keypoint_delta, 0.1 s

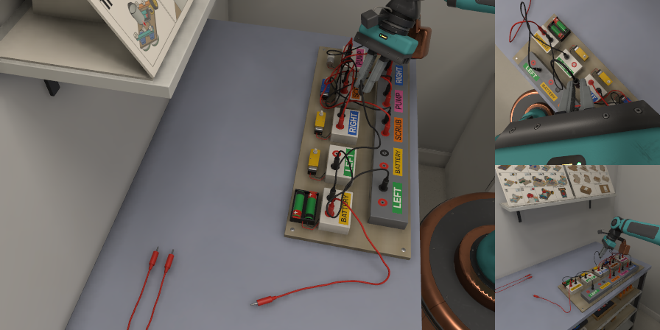R 248 659 745, -32 89 -33, -73 0 69, 10. Camera 852, 0 78 63, 100 0 0

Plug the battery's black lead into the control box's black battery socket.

R573515459429476523456476518
